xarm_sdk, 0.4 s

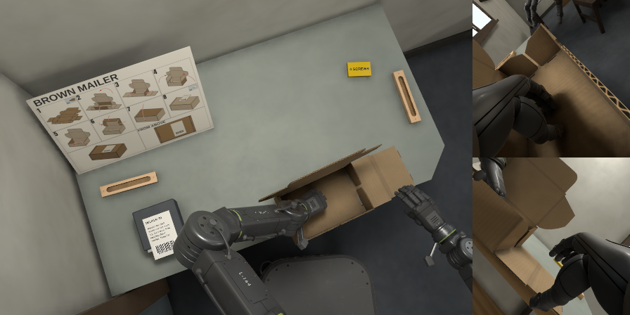R 369 -177 799, 53 33 -78, 65 43 62, 66, tips 12 0 105, 17 78 105, 3 79 105, -10 79 102, -23 80 90. L 376 76 764, 0 0 -100, -41 91 0, 23, tips 9 -21 103, 17 -56 104, 3 -58 105, -11 -60 103, -23 -62 92. Base. Camera 295 308 2092, 18 -2 -98, -8 -100 1
right.set_servo_cartesian([369.4, -176.8, 798.8, 141.4, 0.8, 122.6])
right.set_gripper_position(698)
right.move_thumb(12.3, -0.2, 104.6)
right.move_index(17.4, 78.3, 105.4)
right.move_middle(3.1, 79.0, 105.3)
right.move_ring(-10.3, 79.3, 101.9)
right.move_little(-23.2, 79.7, 89.9)
left.set_servo_cartesian([375.7, 75.6, 764.3, -179.9, 0.0, -155.8])
left.set_gripper_position(245)
left.move_thumb(9.3, -21.2, 103.5)
left.move_index(17.5, -56.2, 104.4)
left.move_middle(3.4, -57.9, 104.7)
left.move_ring(-10.7, -59.5, 102.6)
left.move_little(-23.2, -61.5, 91.7)
base.move(0.0, 0.0, 0.0)

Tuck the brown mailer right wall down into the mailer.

right.set_servo_cartesian([322.6, -212.3, 770.3, 134.3, 0.3, 105.5])
right.move_thumb(12.4, 0.7, 104.5)
right.move_index(17.3, 79.0, 105.4)
right.move_middle(3.1, 79.1, 105.3)
right.move_ring(-10.3, 79.5, 101.9)
right.move_little(-22.8, 79.7, 89.6)
left.set_servo_cartesian([373.4, 77.2, 756.5, -179.9, -0.2, -155.8])
left.set_gripper_position(217)
left.move_thumb(13.3, -24.2, 103.5)
left.move_index(17.5, -56.9, 104.6)
left.move_middle(3.5, -58.5, 104.8)
left.move_ring(-10.6, -59.6, 102.6)
left.move_little(-23.5, -61.8, 91.7)
base.move(0.0, -0.1, 0.0)
